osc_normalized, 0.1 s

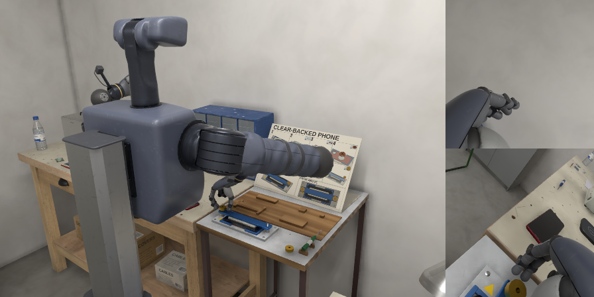R 418 59 50, 0 0 -100, -17 99 0, 38, tips 15 20 124, 23 73 125, 7 73 125, -10 40 66, -21 39 59. L 434 407 526, 71 -68 17, -67 -73 -14, 96, tips 15 12 123, 21 -106 124, 4 -106 125, -13 -107 122, -28 -104 102. Base. Camera -552 -718 701, 74 59 -32, 61 -79 -4

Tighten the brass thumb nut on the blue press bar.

[0.000, 0.000, 0.000, 0.000, 0.000, 0.000, 0.42, 0.000, 0.008, 0.000, 0.000, -0.009, 0.000, 0.000, -0.008, 0.000, 0.000, 0.000, 0.000, 0.000, 0.000, 0.000, 0.000, 0.000, 0.000, 0.000, 0.000, 0.000, -1.00, 0.000, 0.000, 0.000, 0.000, 0.000, 0.000, 0.000, 0.000, 0.000, 0.000, 0.000, 0.000, 0.000, 0.000, 0.000, 0.000, 0.000, 0.000]
